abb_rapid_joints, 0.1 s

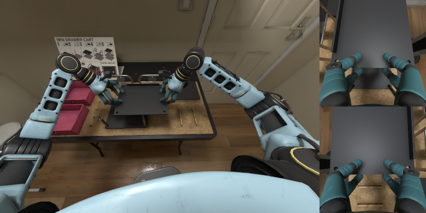R joints 54 45 -49 110 82 -87 64, 467 -108 190, 7 43 -90, 99 -17 0, 44, tips 19 -30 131, 19 30 131, -19 30 131, -19 -31 131. L joints 48 31 -32 89 81 -102 31, 505 123 191, -9 -54 -83, -99 17 0, 44, tips 19 30 131, 19 -30 131, -19 -31 131, -19 30 131. Torso joints 652. Base. Camera 125 -14 601, 56 -11 -82, -19 -98 0
T_ROB_R: MoveAbsJ [54.1,45.1,-48.9,109.9,82.4,-87.0,64.0], vmax, fine, tool0;
T_ROB_R: g_MoveTo 44.5;
T_ROB_R: Set_thumb [18.6,-30.2,131.2];
T_ROB_R: Set_index [18.6,30.5,131.2];
T_ROB_R: Set_middle [-18.6,29.7,130.9];
T_ROB_R: Set_ring [-18.6,-31.3,131.4];
T_ROB_L: MoveAbsJ [48.4,30.6,-31.6,89.0,81.3,-101.8,30.7], vmax, fine, tool0;
T_ROB_L: g_MoveTo 44.2;
T_ROB_L: Set_thumb [18.9,30.3,130.8];
T_ROB_L: Set_index [18.6,-30.1,130.9];
T_ROB_L: Set_middle [-18.6,-30.7,131.0];
T_ROB_L: Set_ring [-18.6,29.7,130.9];
Set_torso [651.6];
Set_base [0.0,0.0,0.0];

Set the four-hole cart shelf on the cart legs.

T_ROB_R: MoveAbsJ [58.2,33.0,-53.7,103.7,76.5,-86.3,69.3], vmax, fine, tool0;
T_ROB_R: g_MoveTo 44.9;
T_ROB_R: Set_thumb [18.6,-30.3,131.3];
T_ROB_R: Set_index [18.6,31.5,131.4];
T_ROB_R: Set_middle [-18.6,31.5,131.4];
T_ROB_R: Set_ring [-18.6,-31.5,131.4];
T_ROB_L: MoveAbsJ [49.4,35.9,-29.7,83.2,84.9,-103.4,22.5], vmax, fine, tool0;
T_ROB_L: g_MoveTo 44.3;
T_ROB_L: Set_thumb [18.9,30.4,130.8];
T_ROB_L: Set_index [18.6,-30.4,130.9];
T_ROB_L: Set_middle [-18.6,-32.4,131.5];
T_ROB_L: Set_ring [-18.6,33.7,131.8];
Set_base [0.0,0.1,0.0];
